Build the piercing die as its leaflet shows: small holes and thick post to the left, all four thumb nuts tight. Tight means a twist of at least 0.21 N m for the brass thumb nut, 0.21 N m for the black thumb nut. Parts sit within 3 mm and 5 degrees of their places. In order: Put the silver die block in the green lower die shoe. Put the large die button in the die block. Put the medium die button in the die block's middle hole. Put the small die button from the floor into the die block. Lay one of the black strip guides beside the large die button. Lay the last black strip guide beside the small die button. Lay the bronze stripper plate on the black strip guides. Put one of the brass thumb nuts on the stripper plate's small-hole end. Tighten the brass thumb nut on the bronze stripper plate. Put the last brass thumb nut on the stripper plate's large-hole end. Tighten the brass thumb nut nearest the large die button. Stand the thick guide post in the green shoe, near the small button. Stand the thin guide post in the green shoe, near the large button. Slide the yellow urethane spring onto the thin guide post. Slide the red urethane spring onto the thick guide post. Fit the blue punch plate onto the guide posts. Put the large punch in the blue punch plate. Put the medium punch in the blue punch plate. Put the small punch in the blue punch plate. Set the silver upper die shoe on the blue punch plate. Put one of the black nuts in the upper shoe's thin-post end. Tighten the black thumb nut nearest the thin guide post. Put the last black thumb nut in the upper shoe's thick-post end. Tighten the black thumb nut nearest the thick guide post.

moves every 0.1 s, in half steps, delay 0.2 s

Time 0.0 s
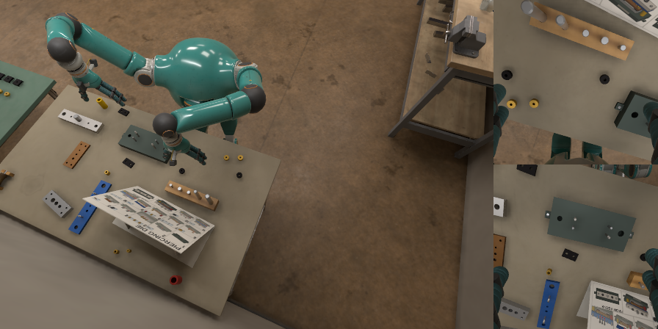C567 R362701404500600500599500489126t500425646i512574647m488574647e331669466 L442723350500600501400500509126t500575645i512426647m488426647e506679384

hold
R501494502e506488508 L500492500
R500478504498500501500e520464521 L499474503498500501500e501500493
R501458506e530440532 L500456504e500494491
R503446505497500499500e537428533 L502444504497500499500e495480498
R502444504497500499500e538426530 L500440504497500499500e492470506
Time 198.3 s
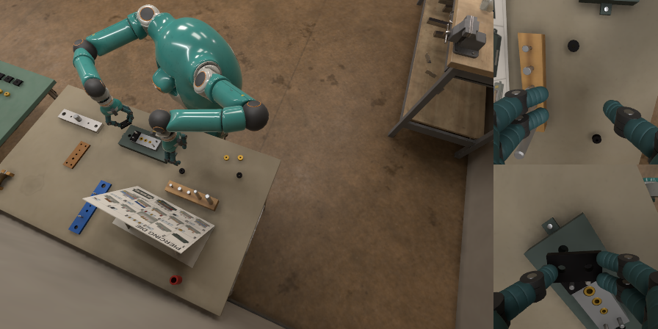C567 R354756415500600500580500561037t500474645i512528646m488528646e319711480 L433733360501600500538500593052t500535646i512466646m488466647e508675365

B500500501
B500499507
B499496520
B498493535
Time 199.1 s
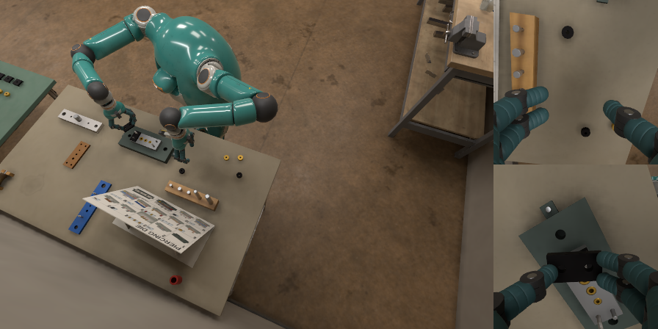C567 R360756410500600500573500568037t500474645i512528646m488528646e318711472 L444733363501600500528500596052t500535646i512466646m488466647e517675375

B497486572
R498498501 B497486571
B497487565
B497489558
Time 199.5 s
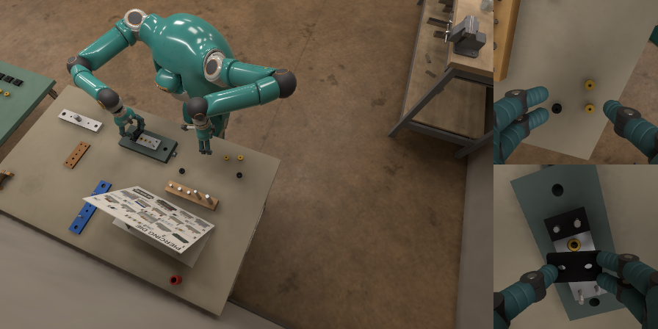C567 R371756402500600500560500580037t500474645i512528646m488528646e320711453 L462733372501600500511500599052t500535646i512466646m488466647e534675400

B498491549
B498493536
B499496522
hold
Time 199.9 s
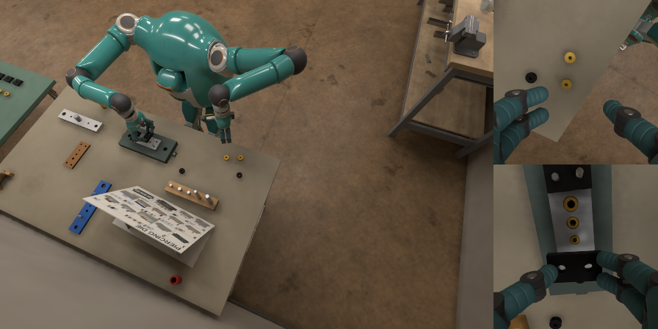C567 R385755396500600500542500591037t500474645i512528646m488528646e324711437 L481732385501600500490500599052t500535646i512466646m488466647e544675424

hold
hold
hold
hold
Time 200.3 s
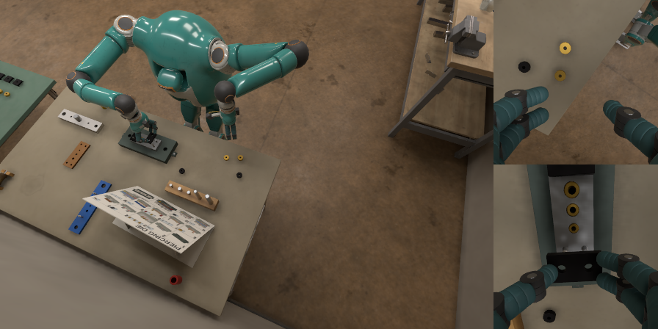C567 R388755395500600500538500592037t500474645i512528646m488528646e325711434 L484732388501600500486500599052t500535646i512466646m488466647e546675429

R501522502
R503544501501500502500
R501534502
hold
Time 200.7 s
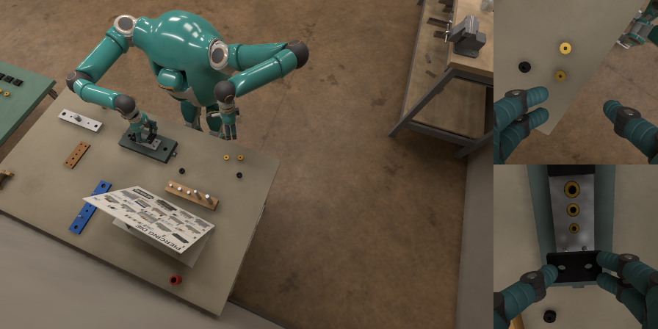C567 R388757395500600499538500592037t500474645i512528646m488528646e325712434 L484732388501600500486500599052t500535646i512466646m488466647e546675429

hold
hold
R502500499
R502502499503500501500
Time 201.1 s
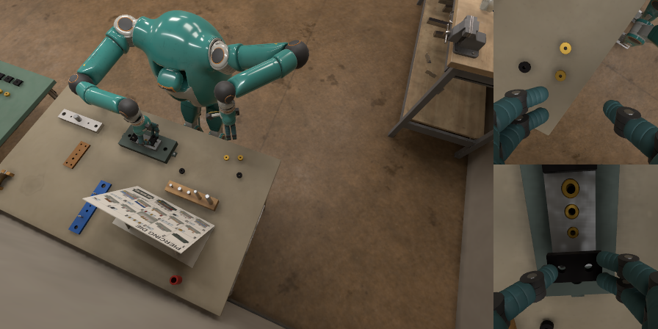C567 R388762395499600500538500592037t500474645i512528646m488528646e325714434 L484732388501600500486500599052t500535646i512466646m488466647e546675429

R501502497
R501504497
R500508500
R500510500
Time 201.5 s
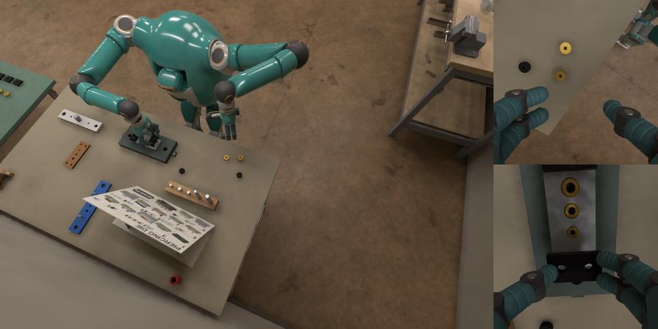C567 R388762395499600501538499592037t500474645i512528646m488528646e326714434 L484733388501600500486500599052t500535646i512466646m488466647e546675429

R500510500
R500510500
R500510500
R500510500
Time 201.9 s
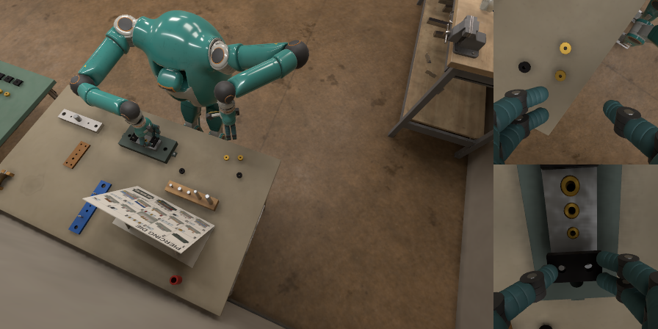C567 R388764395499600501538499592037t500474645i512528646m488528646e326715434 L484733388501600500486500599052t500535646i512466646m488466647e546675429

R500510500
R500510500
R500510500
R501510502
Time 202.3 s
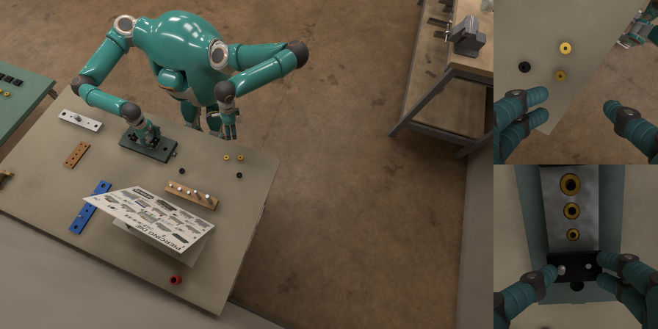C567 R388767395499600501538500592037t500474645i512528646m488528646e326716434 L484732388501600500486500599052t500535646i512466646m488466647e546675429

R501510502
R500510500
R500508500
hold
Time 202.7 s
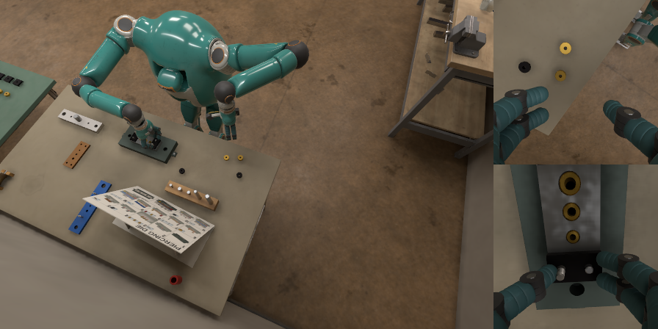C567 R388769395499600501538499592037t500474645i512528646m488528646e326718434 L484733388501600500486500599052t500535646i512466646m488466647e546675429

R500500500
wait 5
Rt500525490i500480494m500480494
Rt500514495i500489497m500489497
Rt500499500i500500499m500500499
Rt500491501i500506500m500506500
Rt500490501i500507500m500507500
Rt500489501
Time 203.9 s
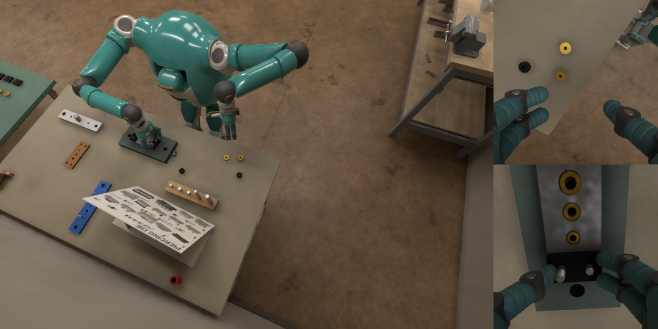C567 R388769395499600501538499592037t500474645i512528646m488528646e326718434 L484733388501600500486500599052t500535646i512466646m488466647e546675429

Rt500494500
Rt500499500i500501500m500501500
R500498500
R500492500t500502500
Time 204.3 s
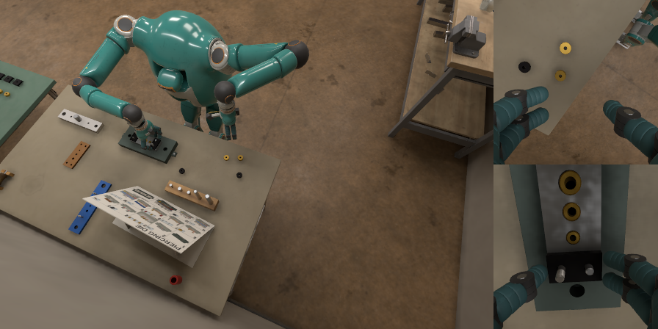C567 R388769395499600501538499592054t500463646i512534646m488534646e326718434 L484732388501600500486500599052t500535646i512466646m488466647e546675429

R500484500
R500476500
R500474500
hold
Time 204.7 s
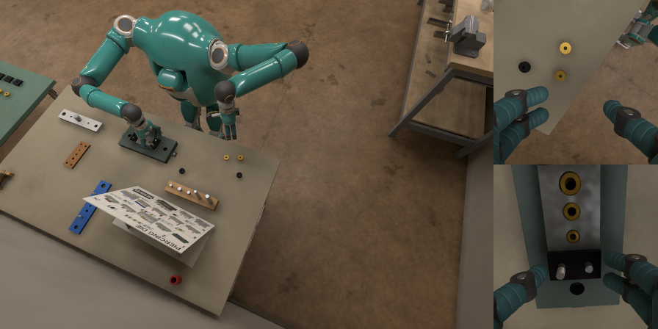C567 R388768395499600501538499592053t500464646i512534646m488534646e326717434 L484732388501600500486500599052t500535646i512466646m488466647e546675429

hold
hold
R500500500
R494494500500504500500t500495500i500505500m500505500
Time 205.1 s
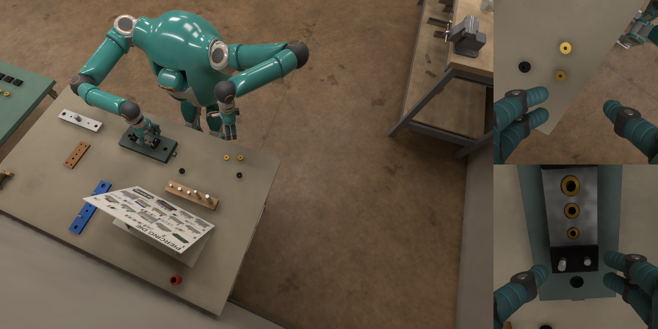C567 R388764395499600501538499592053t500464646i512534646m488534646e326715434 L484733388501600500486500599052t500535646i512466646m488466647e546675429

R474484500500512500500
R446476496500524500500t500496500
R413478494500538500500
R389486493502548499500
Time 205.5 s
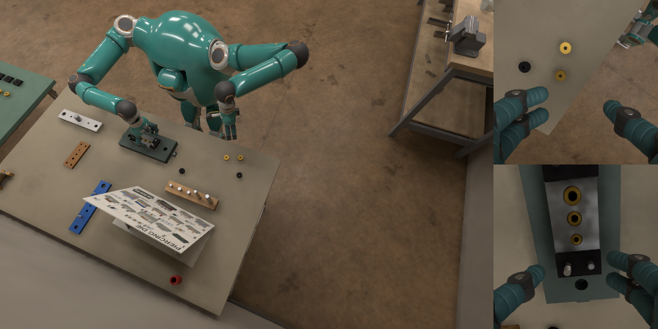C567 R384762395499600501544500590060t500461646i512538646m488538646e324715435 L484733388501600500486500599052t500535646i512466646m488466647e546675429

R382492492500552500500
R381496490500554500500
R381500490500554500500
R382502492501554502500
